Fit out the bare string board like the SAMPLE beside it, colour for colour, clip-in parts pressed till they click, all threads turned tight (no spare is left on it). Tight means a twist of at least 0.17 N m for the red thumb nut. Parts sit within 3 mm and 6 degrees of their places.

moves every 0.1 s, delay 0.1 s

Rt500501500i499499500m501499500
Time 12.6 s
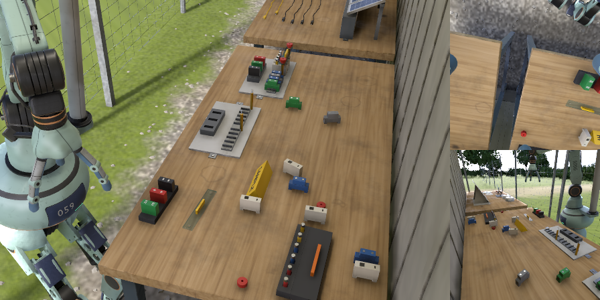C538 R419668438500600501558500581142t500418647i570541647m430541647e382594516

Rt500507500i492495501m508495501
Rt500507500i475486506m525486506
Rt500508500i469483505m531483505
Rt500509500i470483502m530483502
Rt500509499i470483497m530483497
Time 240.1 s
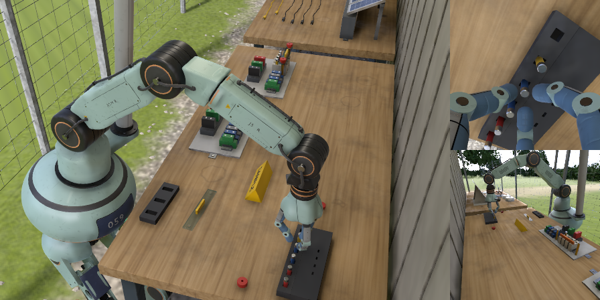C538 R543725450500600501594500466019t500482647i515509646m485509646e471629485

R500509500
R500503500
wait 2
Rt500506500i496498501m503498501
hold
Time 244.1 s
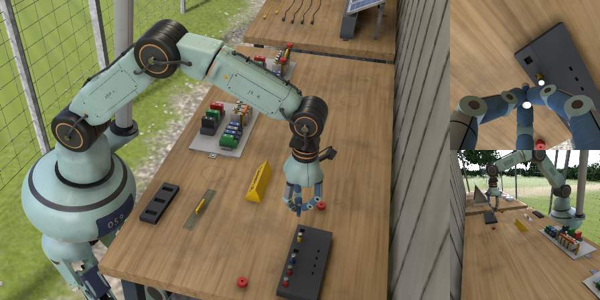C538 R546709475501600499520499402004t500492646i509505646m490506646e467618498

R502495561501478499500
R501495561500477499500
R500495561500476499500
R498496560500475500500
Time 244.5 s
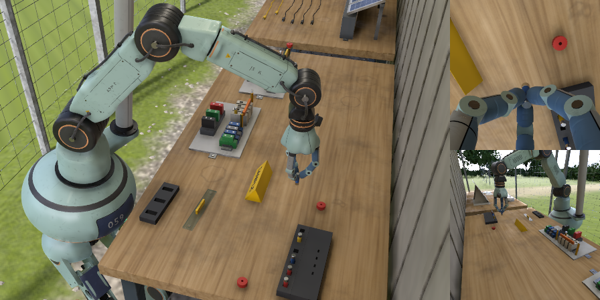C538 R547707499502600499548499412004t500492646i509505646m490506646e465614508

R496495561500474500500
R493495561500473499500
R490495560500473499500
R488495558500474499500
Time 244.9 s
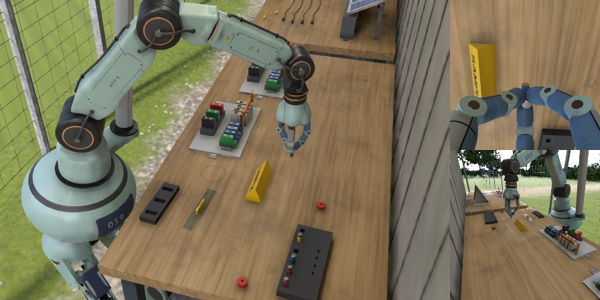C538 R546705526503600499578497438004t500492646i509505646m490506646e463611517

R485495558500474499500i485494491
R482495558500475500500
R478495557500475500500
R474495554500476499500
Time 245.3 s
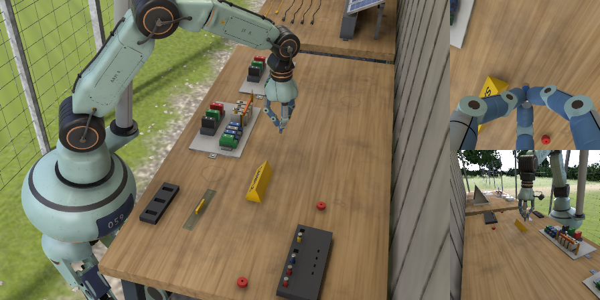C538 R538703554504600500597496477004t500492646i509506646m490506646e459609526

R470495553500478499500
R468495552500479500500
R467496551500481500500
R467497550500484500500
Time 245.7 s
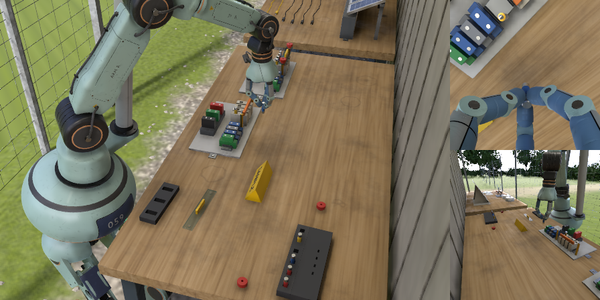C538 R526701575505600500600495506004t500492646i509506646m490506646e453606533

R468502550500488500500
R470509547500491500500
R478523534
R487535519
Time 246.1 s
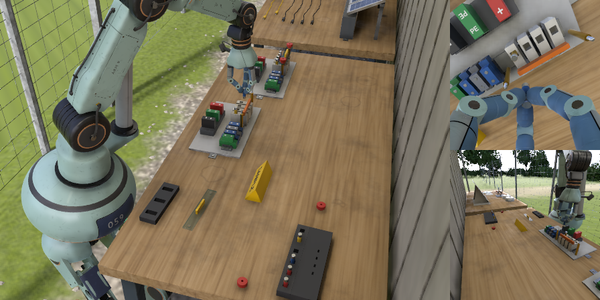C538 R513703596506600500597494523004t500492646i509506646m490506646e452607541

R495531509
R499520503
R500509500
R500503499
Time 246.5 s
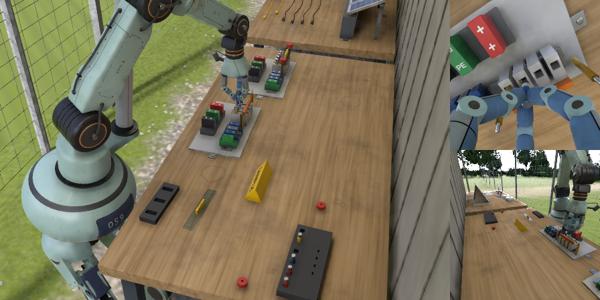C538 R511715599506600500597495523004t500492646i509506646m490506646e454610545

hold
hold
hold
Rt500510495m516492490
hold
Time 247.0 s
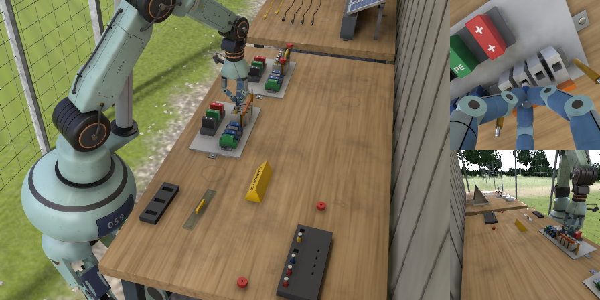C538 R511715599506600501597494523004t500492646i509506646m490506646e454609544

hold
R500501500499500500500
R500503500498499500500
R500504501497499500500
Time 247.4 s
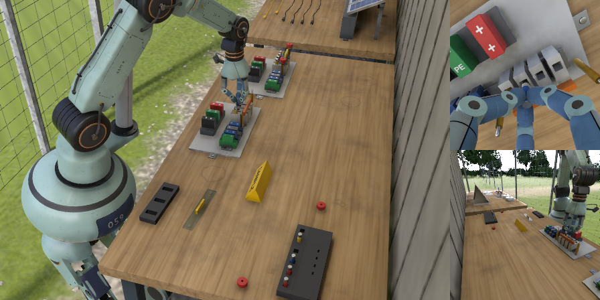C538 R511716599505600499597495524004t500492646i509506646m490506646e455610545

R500504500
R500505500
R500506500
R500506500
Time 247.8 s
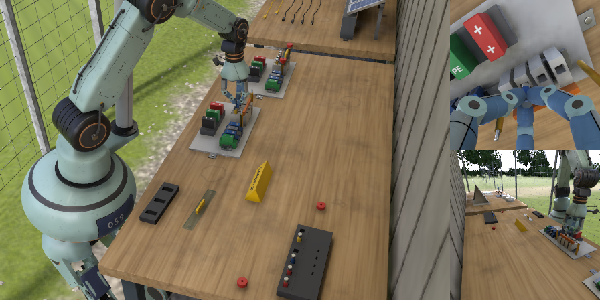C538 R511718599506600498597495524004t500492646i509506646m490506646e456611546

R500506500
R500505500
R500505500
R500505500
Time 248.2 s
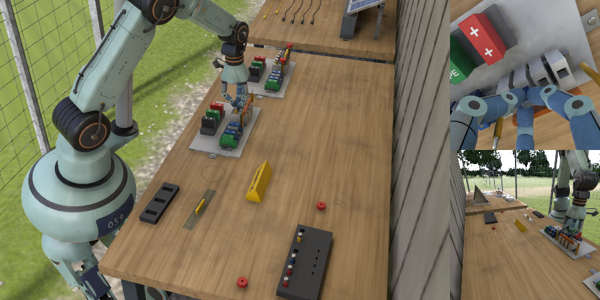C538 R511720599505600498597495524004t500492646i509506646m490506646e456612547

R500505500
R500504500
hold
hold
R500500500
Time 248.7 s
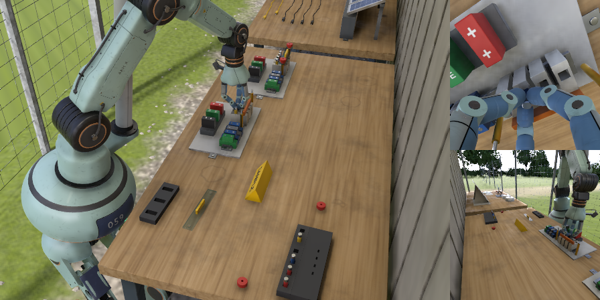C538 R511721599506600498597495524004t500492646i509506646m490506646e457612547

hold
hold
hold
R500500500
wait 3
Rt500507496i489496494m512494493
Rt500502499i497499499m504498498
Rt500499500i501501500m499501500
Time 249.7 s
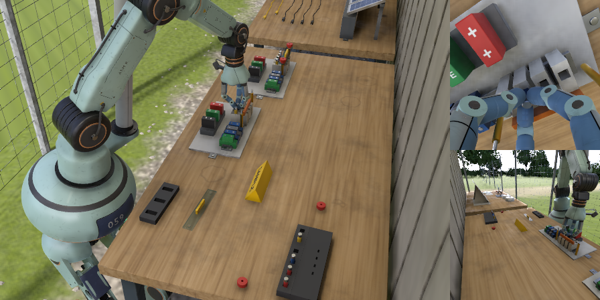C538 R511721599506600498597495524005t500492646i509506646m490506646e457612547

Rt500497500i503502500m497502500
Rt500493500i504502500m496502500
Rt500490500i506503500m494503500
Rt500493500i504502500m497501500
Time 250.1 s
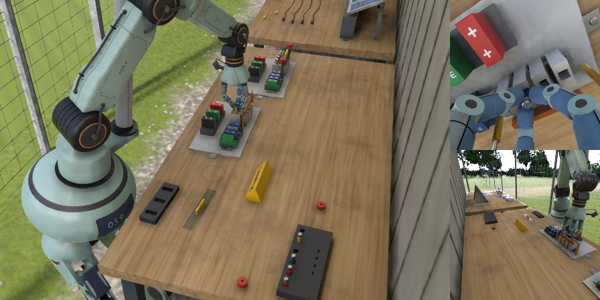C538 R511721599506600498597495524014t500487646i513508646m486508647e457612547

Rt500497500i502501500
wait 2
R500499500
R500492500
R501483498
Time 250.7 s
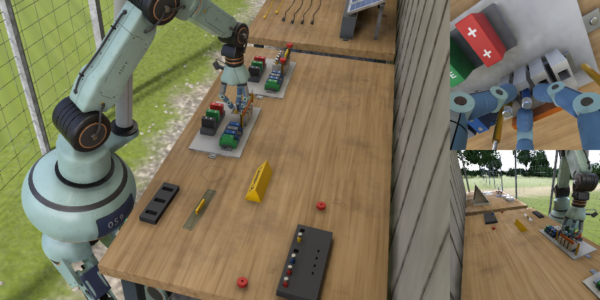C538 R511720599505600498597495524021t500482646i516509646m484509647e456611547

R506474488500501500500
R513471475500502501500
R521483461500503501500
R525497451500504500500
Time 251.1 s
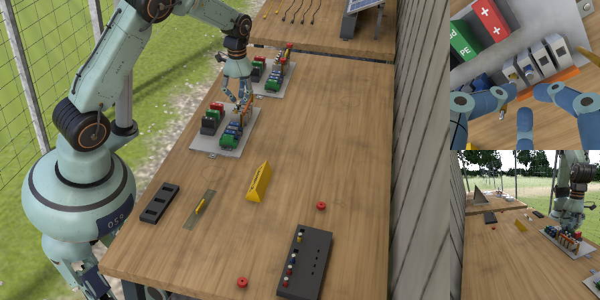C538 R515710592505600498597496522021t500482646i516509646m484509647e454608539

R526503448500505500500
R526504448500505500500
R526505446500506500500
R524504446500506500500
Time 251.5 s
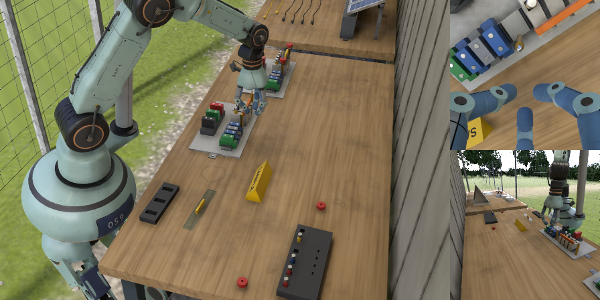C538 R526711569504600499599496515021t500482646i516509646m484509647e457608530

R522504446500506501500
R521504446500507501500
R521504445500507500500
R519505445499507500500
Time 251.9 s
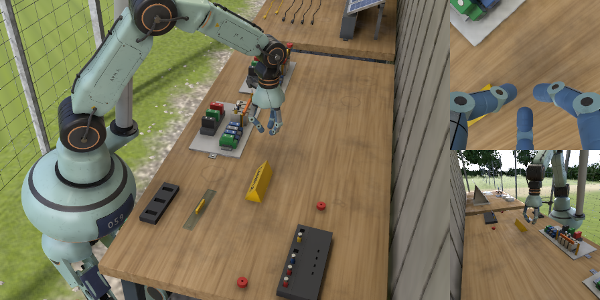C538 R536713542503600500600497503021t500482646i516509646m484509647e460609521

R517505444499507500500
R516504444500507500500
R514503444500508500500
R512504443500508501500
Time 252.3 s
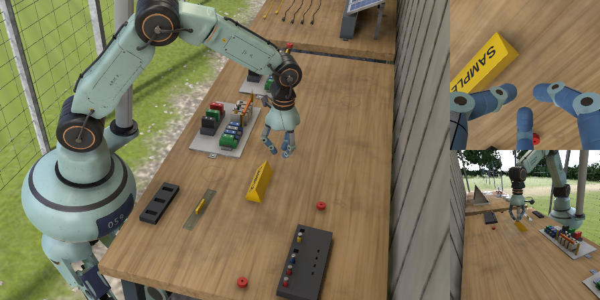C538 R543715517502600500600498492021t500482646i516509646m484509647e464612513

R509505442500507501500
R507505442499507500500
R504504441499507500500
R500504442500507500500
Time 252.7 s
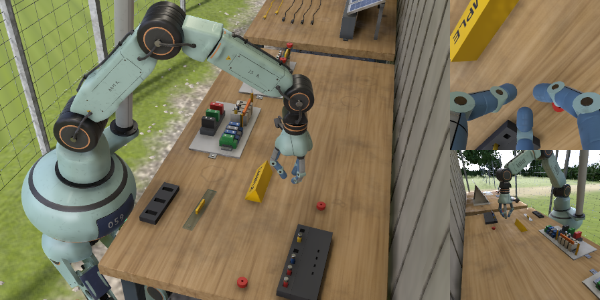C538 R545717495501600500598499483021t500482646i516509646m484509647e467616503

R496504441500507501500
R494504441500506501500
R493504442499505500500
R492505443499505500500
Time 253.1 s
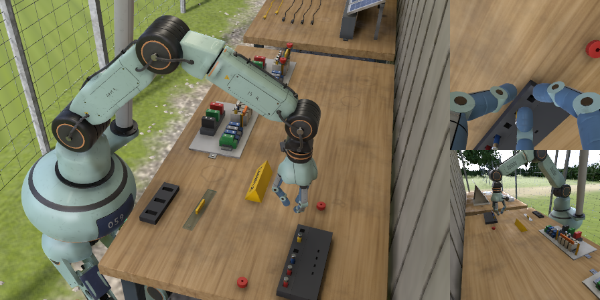C538 R543718469500600501596500473021t500482646i516509646m484509647e467620493

R492504442500505501500
R492504444500504501500
R493504448499503500500
R494503457
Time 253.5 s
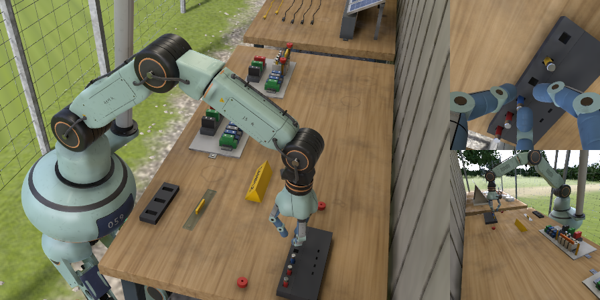C538 R539720444499600501594501467021t500482646i516509646m484509647e468627482

R495502470
R497501483
R499500493
R500500498
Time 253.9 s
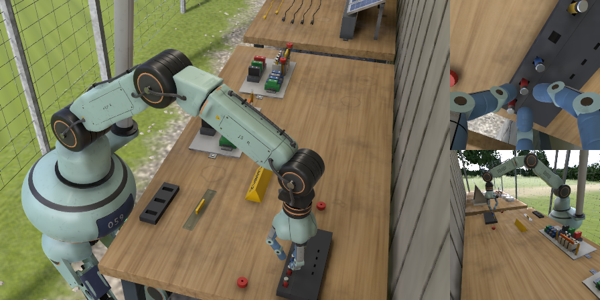C538 R537721433500600501594501466021t500482646i516509646m484509647e468630478

hold
hold
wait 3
R500507500
R500515501
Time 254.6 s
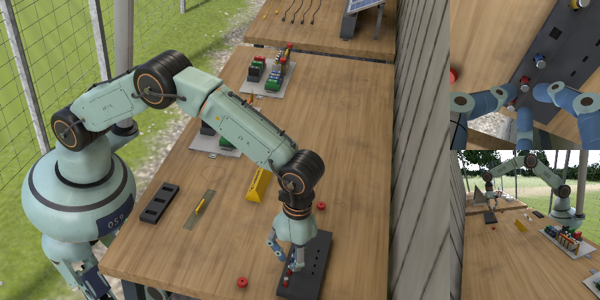C538 R537721433500600500594500466021t500482646i516509646m484509647e468630477

R500517501
R500514500
R500508500
hold
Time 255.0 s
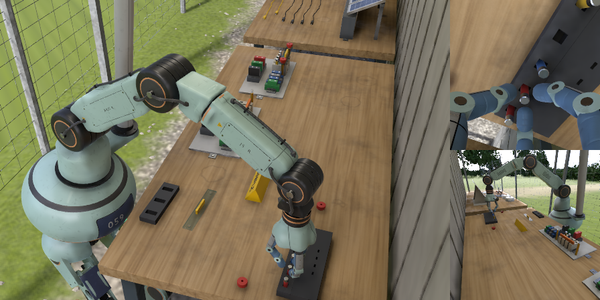C538 R537728433499600500594501466021t500482646i516509646m484509647e470632477

hold
hold
Rt500505500i496498500m504498500
hold
Rt500505500i496498500m504498500
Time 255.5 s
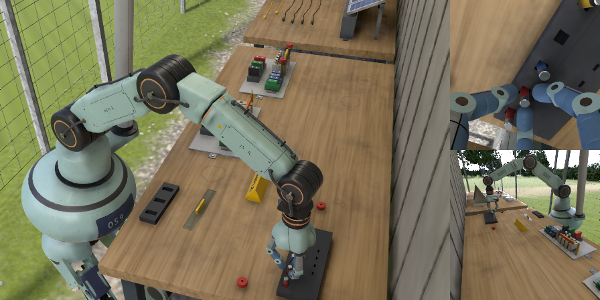C538 R537728433500600500594501466014t500486647i513508646m487508647e470632477

Rt500505500i496497500m505497500
Rt500505500i496497500
Rt500505500i496497500m505497500
Rt500499500i495497500m500500499
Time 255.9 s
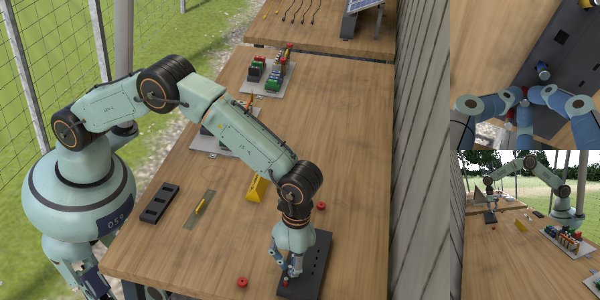C538 R537728433500600500594500466007t500489648i510506648m489506648e470632477

Rt500505497i495497497m507496496
Rt500510495i489494493m512493493
Rt500510495m513493493
Rm512493493
hold
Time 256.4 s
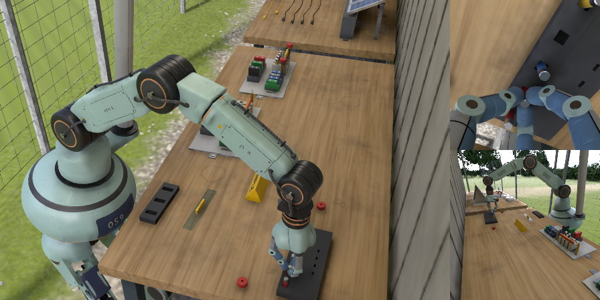C538 R537728433500600500594501466005t500490647i509505647m490506647e470632477

hold
R500499500500512500500
R500498500500526500500
R500497500500539500500
R500495500500549500500i490495493m512492492
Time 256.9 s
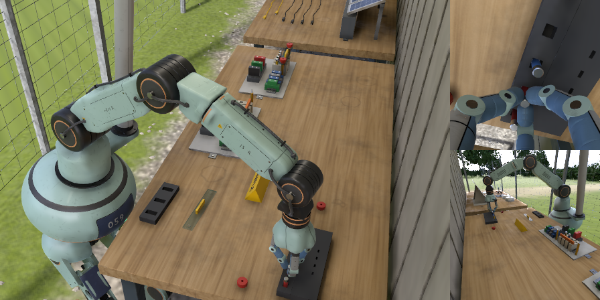C538 R537727433499600500576501435005t500490647i509505647m490506647e470632477

R500494500500553500500t500510495i488494492m513491492
R500493500500552500500t500511494i487493491m515490491
R500493500500544500500t500512493i486493491m515490490
R500494500500533499500
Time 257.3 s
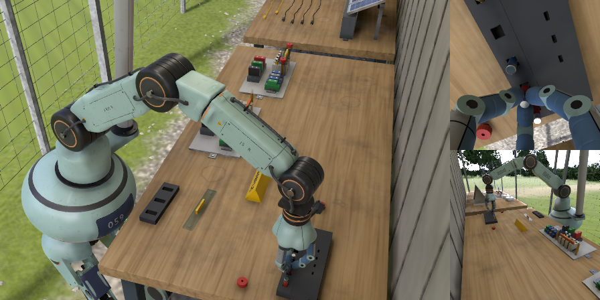C538 R537724433499600500507500400005t500490646i508505646m490506647e469631477

R500496499500518499500
R500498500500506500500
R500500500t500508496i491496495m510492494
hold
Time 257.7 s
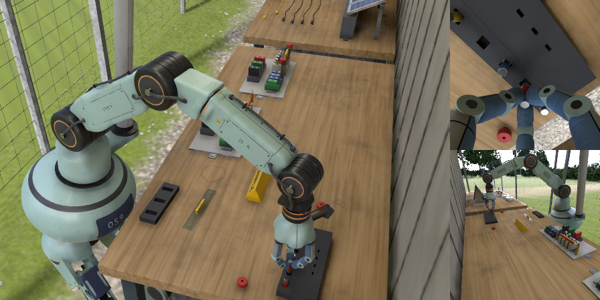C538 R537723433500600500496500400005t500490646i508505646m490506647e469631477

R500499500m511492494
R500492501m511492493
R500484504
R499473515500498500500
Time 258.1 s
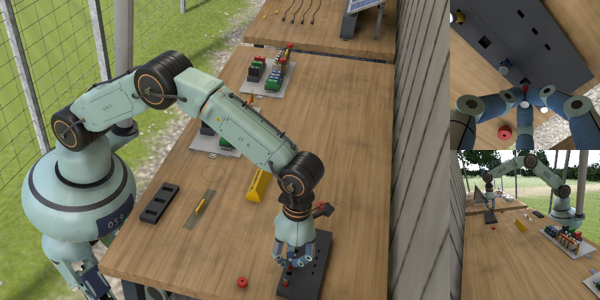C538 R537720433500600500497500400005t500490646i509505646m490506647e468629478

R499467529500495500500
R499474544500491500500
R499485555500487501500
R499493558500485501500
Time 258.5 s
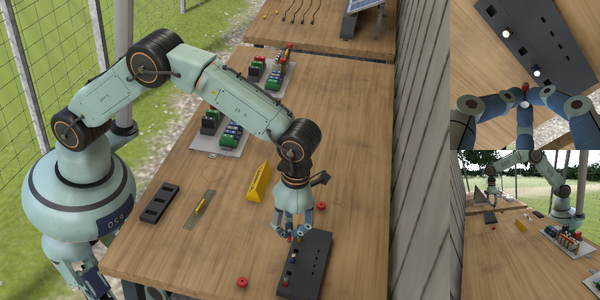C538 R537709454500600500513500401005t500490646i509505646m490506647e463619488

R499494559500483500500
R498495559500482500500i490495494m512491493
R497495559500481500500t500510495i488494493m513490491
R497495559500480500500t500511494i487494492m515489490
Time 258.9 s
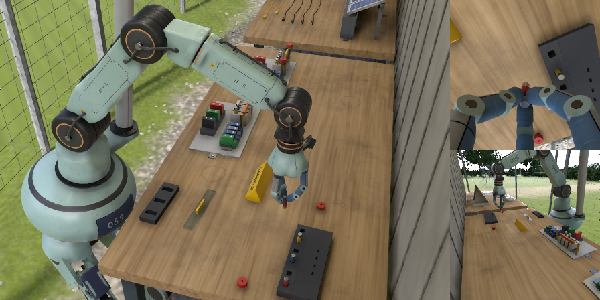C538 R537707477500600499536499407005t500490646i509505646m490506647e459611499

R496494559500479501500i486493492
R496494559500478501500
R495494559500477501500t500510495i489495494m513491492
R494494559500477500500t500509496i490496495m512492493
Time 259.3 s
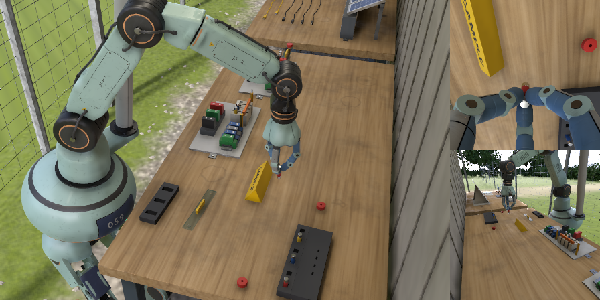C538 R535705503500600497565498424005t500490646i508505646m490506647e456607508

R493495559500477501500t500510495i489495493m513491491
R493495558500477501500t499509496i490495495m512491493
R492495558500477501500t499510495i489495494m513491492
R490494558500477501500t499511494i487494492m515490490
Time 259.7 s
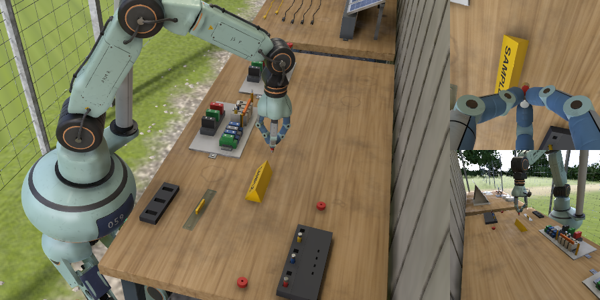C538 R532702528500600496587498451005t500490647i508505646m490506647e454605516

R489494558500478501500t499512494m516489490
R488495558500478501500t499510495i489495494m513490492
R487495557500479501500t499509496i490496495m512491493
R485495557500480501500t499510495i489495494m514490492
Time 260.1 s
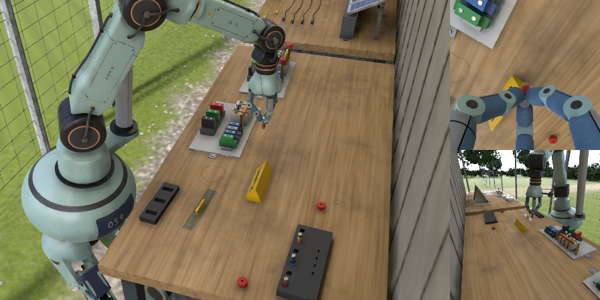C538 R528700554500600495598499482005t500490647i508505646m489506647e453605525

R484495557500481501500t499511494i487494492m515490490
R483495557500482501500t499510494i489494493m514491491
R483494556500484501500t499509495i490495494m512491492
R483495556501486501500t499510495i489494493m513490491
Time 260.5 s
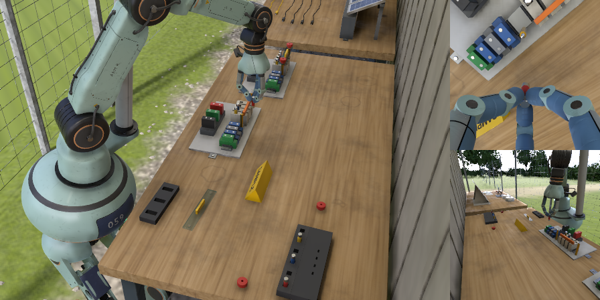C538 R521697579500600494600500509005t500490646i508505646m490506647e453606535

R483497556501488501500t499509496i490496495m512491493
R484509551500491500500t499510495i489495494m514491492
R486523544500495500500t499509496i490496495m512492493
R491534529t499510494i489495493m514491491
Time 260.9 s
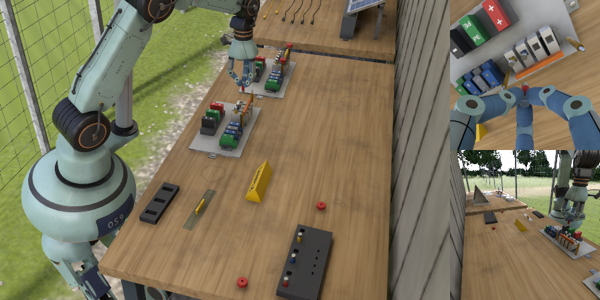C538 R514703603501600494597501523005t500490647i508505646m490506647e455611547

R496539515t499511494i487494492m515490490
R499531505t499512494i487493492m516489490
R500519501t499512494
R500508500t499510495i489495494m513491491
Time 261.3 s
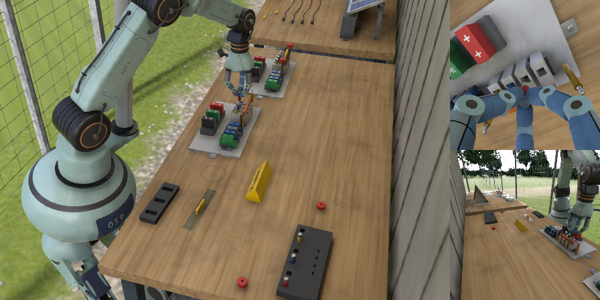C538 R513714605501600494597501523005t500490646i508505646m490506647e458615552

Rt499508496i492496496m511492493
R500500499t499508496m512492493
Rt499508496
R500500500t499508496i491496495
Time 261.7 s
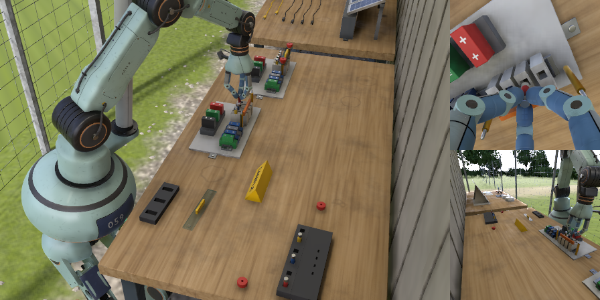C538 R513715605501600494597501523005t500490646i509505646m490506647e459615552

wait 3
R500501500
R500503500
R500504499501500500500
R501505499
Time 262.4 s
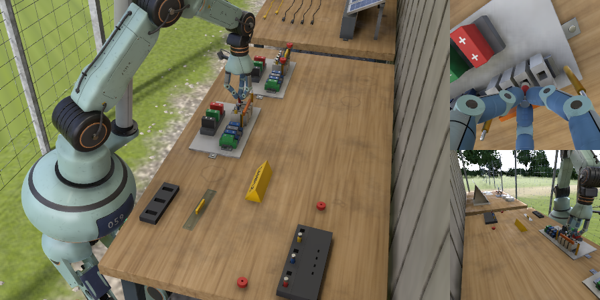C538 R513716605501600495597501523005t500490646i509505646m490506647e459615551

R501505500
R500505501
R499506500
R500508500t499509495i490495494m514491491
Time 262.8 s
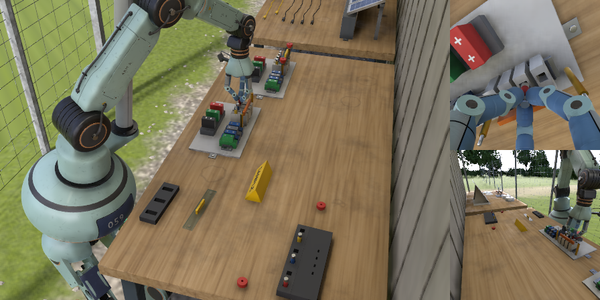C538 R514717605501600495597500523005t500490646i508505646m490506647e459616552

R501499501t499511494i489495493m515490490
R500497501t499511494i488494493
Rt499511494
Rt499511494
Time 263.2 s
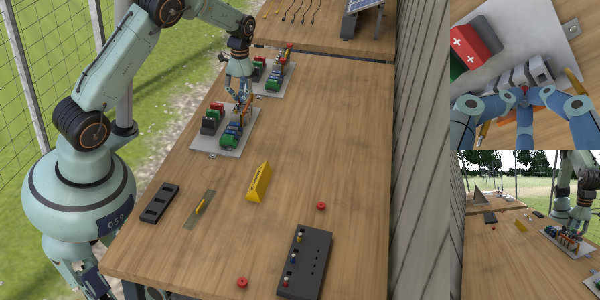C538 R514717605501600495597500523005t500490646i509505646m490506647e459616552

Rt499511494
hold
Rt499508496i491496495m511493493
Rt500502499i497499499m503498498
Rt500499500i501501500m499501500
Rt500497500i503502500m497501500
Rt500496500i503502500m497501500
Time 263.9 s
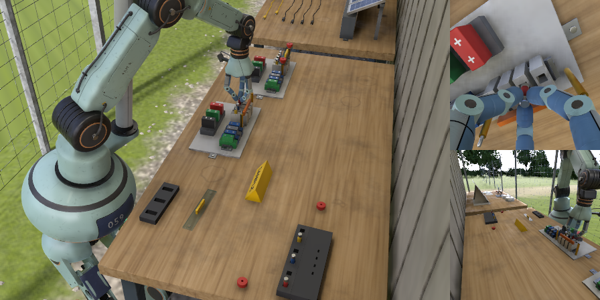C538 R513717605501600495597500523010t500488646i510506646m487507647e459616552

hold
Ri502501500m499501500
Rt500499500
Rt500499500i501501500
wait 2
R500497499
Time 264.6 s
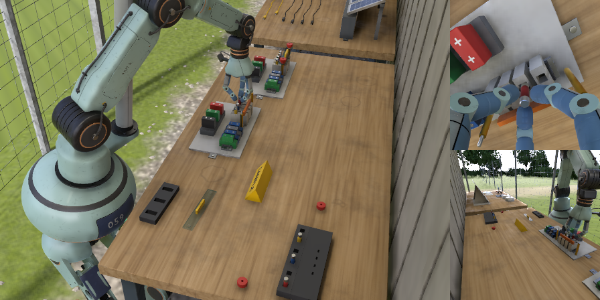C538 R513717605501600495597500523015t500484647i513508646m486508647e459616552

R500494499i501500500
R500490499503500501500
R501489499505500501500
R501493499
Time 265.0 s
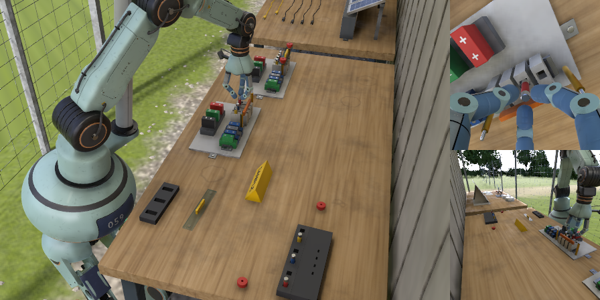C538 R514713605500600499597500523016t500484647i514508646m486508647e458614549

hold
R500500500
hold
Rt500505500i496498500m505497500
hold
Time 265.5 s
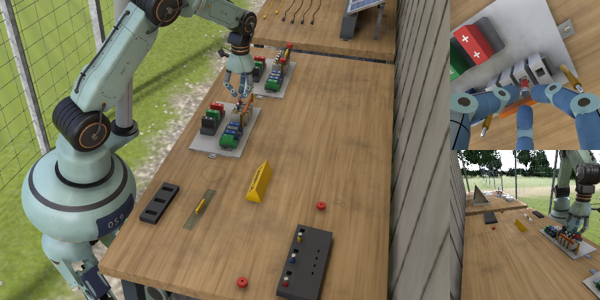C538 R514713605500600500597500523014t500485647i513508646m487507647e458614549

Rt500505500m505497500
Rt500505500i496498500m505497499
Rt500505500i496498500m505497499
Rt500505500i496498500m505497500
